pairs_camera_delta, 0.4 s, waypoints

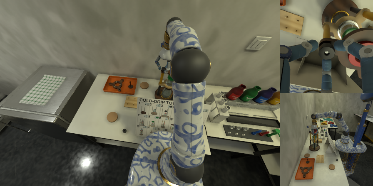R 158 -161 691, -1 60 80, 95 26 -19, 32, tips 0 -25 146, 21 12 145, -20 12 146. Base. Head 8 53. Camera 774, 0 -60 -80

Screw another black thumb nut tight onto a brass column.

position x=+1 y=+0 z=+0 rotation rx=+0.0 ry=-30.8 rz=-41.4 grip=+3 thumb thumb_x=+0 thumb_y=-1 thumb_z=+1 index index_x=+1 index_y=+1 index_z=+1 middle middle_x=-3 middle_y=+0 middle_z=+1 | base forward=+0 left=+0 turn_left=+0.0
